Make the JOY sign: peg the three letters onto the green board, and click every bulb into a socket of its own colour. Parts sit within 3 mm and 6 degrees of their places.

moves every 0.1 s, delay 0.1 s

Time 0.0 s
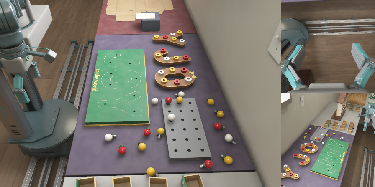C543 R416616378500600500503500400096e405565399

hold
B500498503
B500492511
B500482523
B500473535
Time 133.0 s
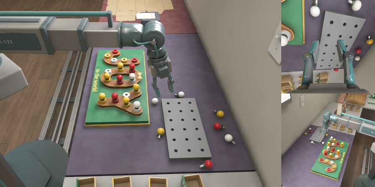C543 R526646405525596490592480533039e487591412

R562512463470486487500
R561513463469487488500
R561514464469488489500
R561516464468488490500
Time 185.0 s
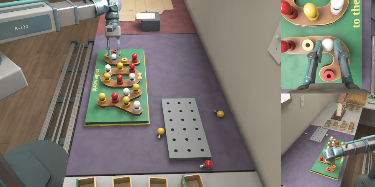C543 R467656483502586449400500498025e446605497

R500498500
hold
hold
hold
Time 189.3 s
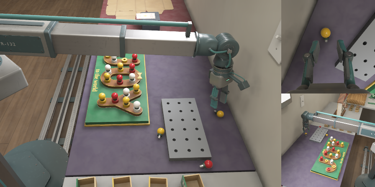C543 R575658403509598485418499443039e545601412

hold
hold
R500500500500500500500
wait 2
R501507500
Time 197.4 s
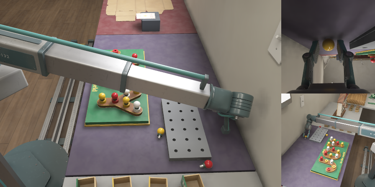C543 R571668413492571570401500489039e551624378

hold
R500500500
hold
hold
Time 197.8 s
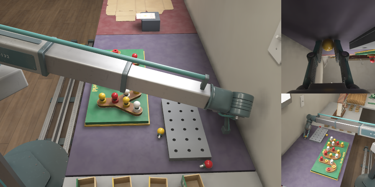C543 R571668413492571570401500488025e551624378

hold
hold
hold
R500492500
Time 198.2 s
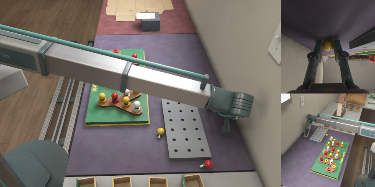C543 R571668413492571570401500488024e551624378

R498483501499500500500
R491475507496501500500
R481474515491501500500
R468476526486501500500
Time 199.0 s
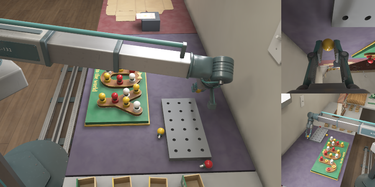C543 R553655426493586550401498490024e532604400

R450488539479501499500
R450488539479501499500
R450489539480501499500
R450491539480501499500
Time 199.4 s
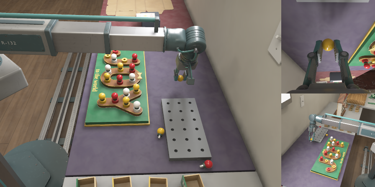C543 R536651440495596527400497492024e514596423

R450491539480501499500
R450492539480501500500
R449493540480501500500
R450494540480501499500
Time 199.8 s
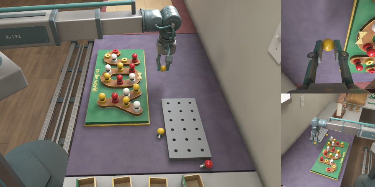C543 R519648453496600504400496494024e496592446

R450495540480501499500
R449496539480501498500
R449498539480501499500
R449499539479501499500
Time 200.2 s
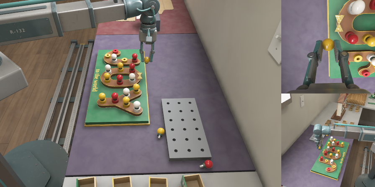C543 R499647468499597477400498496024e479591469

R450501539480501499500
R453504537481501498500
R458508533483501498500
R468512525487501499500
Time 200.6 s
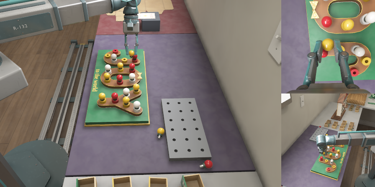C543 R485648479501591457400499497024e463596490

R478514517491500500500
R488511509495500500500
hold
hold
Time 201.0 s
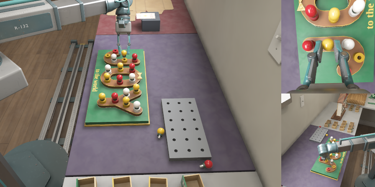C543 R479651484501586450400500497024e458601497

hold
R501501500
R501503501
R501505501
R501507500
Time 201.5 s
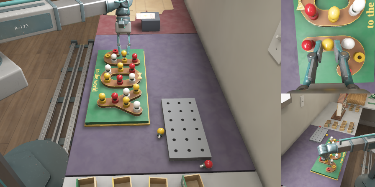C543 R479653484501587450400500497024e458601498

R500509500
R500510500
R500511499
R500512499
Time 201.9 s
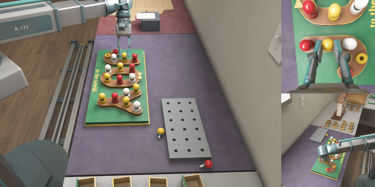C543 R479656484501587450400500497024e458604498

R500511498
R500511498
R500511498
hold
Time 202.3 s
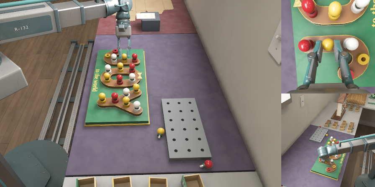C543 R479656484502586449400500497024e458605498

R500507498
R500504499
R500501500
R500498500
hold
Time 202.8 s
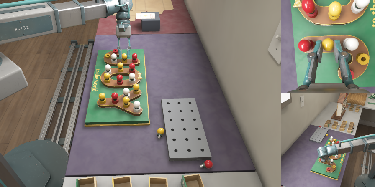C543 R479656484501586450400500497024e458605498

hold
hold
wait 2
R500500500
R500501500500500500514
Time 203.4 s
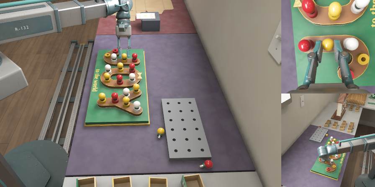C543 R479656484501587450400500497024e458604497

hold
hold
hold
hold
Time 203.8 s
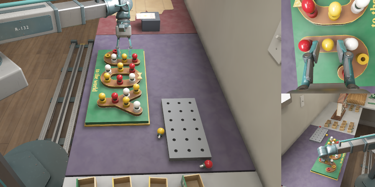C543 R479656484501587450400500497039e458605497

hold
R500491500
R501482499500499501500
R503473491502496503500
R507470479504493506500
R512474462507488509500
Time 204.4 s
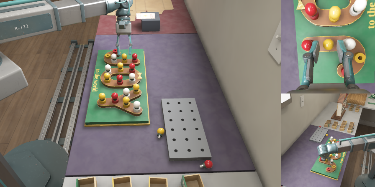C543 R480649481500588452400497494039e459598494

R517480448509485511516
R520489439510482512500
R522495436510481512500
R522499435511481511500
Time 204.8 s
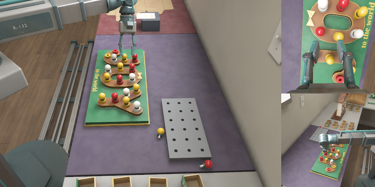C543 R486643462496592462405485474053e466591473

R522502435511481510500
R522504435511481509500
R522506435511480509500
R521507435511480509500
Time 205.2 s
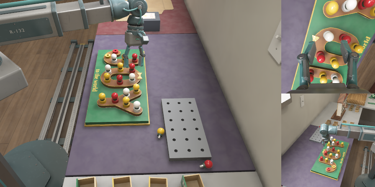C543 R493644443493596472414480453055e474590449

R521508435512480508500
R521509435512480507500
R522510436512480507500
R522512436512480506500
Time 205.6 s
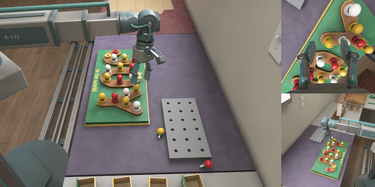C543 R501647420488598484429480432055e484592425

R522513436512480506500
R521514436513480505500
R520515437513480504500
R519516441512481503500
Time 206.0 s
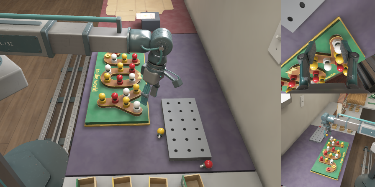C543 R508651398484599496449488415055e494596400

R517516447511483503500
R514516459509486502500
R510515470506490501500
R506510483
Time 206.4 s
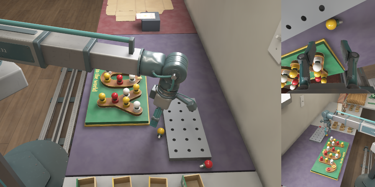C543 R514658380480598506468499405055e501601383

R502505492501498500500
hold
R500500500
hold
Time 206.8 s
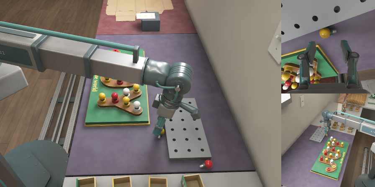C543 R515659378480598507470500405055e502602380

hold
R500500500
R500501500
R499507500
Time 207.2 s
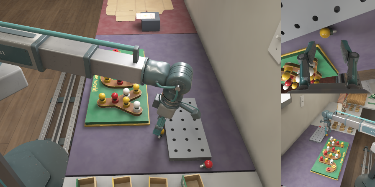C543 R515659378480598506470500405055e502602381

R499514501
R498520501
R498521501500501500500
R498519500
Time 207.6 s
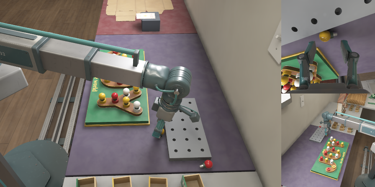C543 R515665378480598506469500405055e502607381

R499515500
R499511500
R500507500
hold
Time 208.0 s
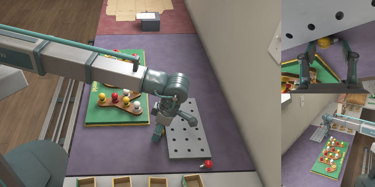C543 R514669379480598507469500405055e501611381

hold
R500500500500500500460
R500500500500500500460
R500500500500500500460
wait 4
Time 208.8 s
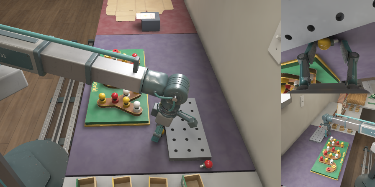C543 R514669378480598507469500405049e501611381

R500500500500500500460
R500500500500500500490
R500500500500500500490
R500500500500500500490
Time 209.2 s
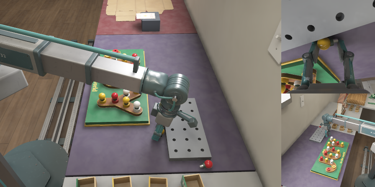C543 R514669378480598507469500405040e501611381

hold
hold
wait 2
R500494500
R499488500
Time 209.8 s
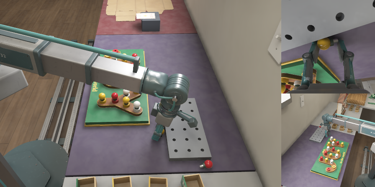C543 R514669378480598507469500405040e501611381

R493479496
R485476492500499500500
R474485486
R467500483
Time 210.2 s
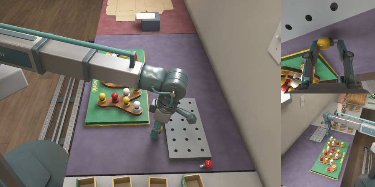C543 R509662375480598507469500405040e497604379

R471514485
R480521490
R491518496
R496514498
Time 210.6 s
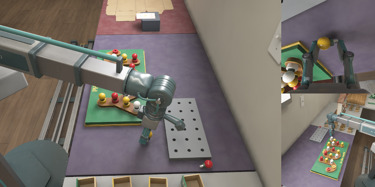C543 R502668372480598507470500405040e490609376

R499507499
hold
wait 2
R500500500500500500514
hold
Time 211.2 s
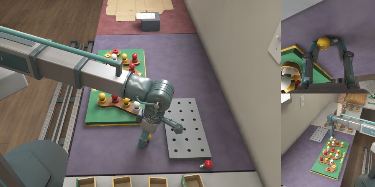C543 R502669372480598506470500405040e489611376

hold
hold
hold
hold
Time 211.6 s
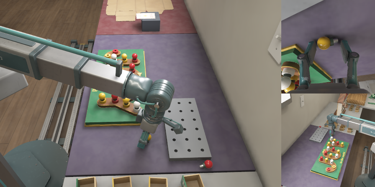C543 R502669372480598506470500405054e489611376

hold
hold
hold
hold
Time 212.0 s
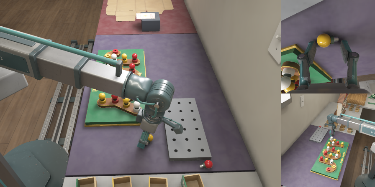C543 R502669372480598506470500405054e489611376

R500492500
R500484500500499500500
R501480501498493501500
R501483501496486501500
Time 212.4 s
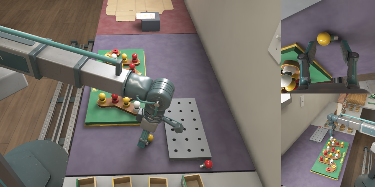C543 R502665372480598506472500404054e489607376

R501487501493479503500
R501489501492473504485
R502489502491470506500
R503490502491469507500
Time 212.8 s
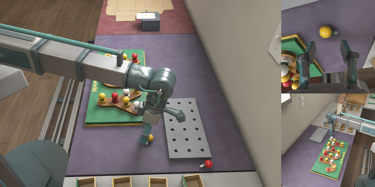C543 R502661372477597491500491400053e491604383

R504490502491470509500
R504491502491470510500
R505491503492470511500
R505492504492470513500
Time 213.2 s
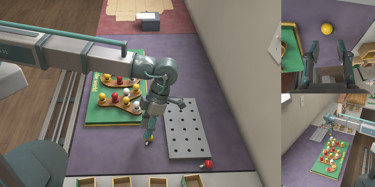C543 R504658373473593474532483407039e495603394

R507493504492471514500
R508494504492472516500
R509497504493473517500
R509500504493474518500
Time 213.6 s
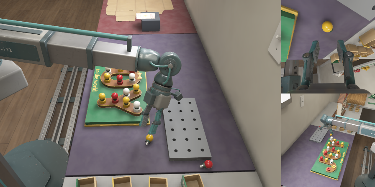C543 R506656374470585456565484425039e499606403

R507504504494476518500
R505506503495479517500
R503508502496484514500
R502508501497489510500
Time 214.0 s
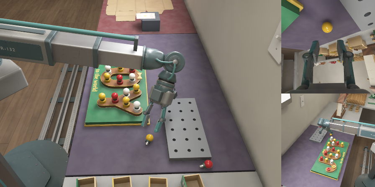C543 R508657376468574440586497449039e502612411

R501506500498494506500
hold
hold
hold
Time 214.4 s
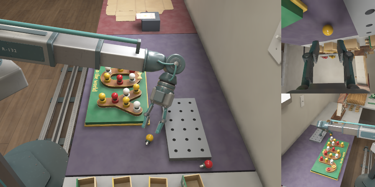C543 R509659376467571437589500454039e502615412

R499507498
R498513496
R497519495
R497520494500499500500
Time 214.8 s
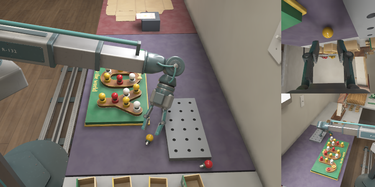C543 R508662375467571437589500454039e502618411

R497518495
R497515495
R498510497
R498507498
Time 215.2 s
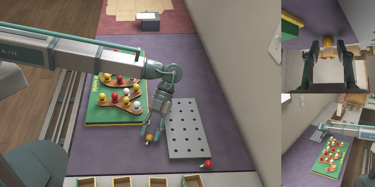C543 R507668373468571437589500455039e501623410

hold
hold
hold
R500500500500500500461
hold
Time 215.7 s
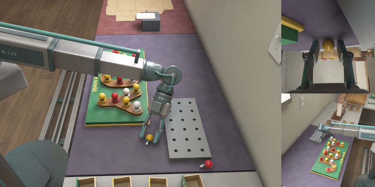C543 R507668373468571437589500455038e501623410

hold
hold
hold
hold
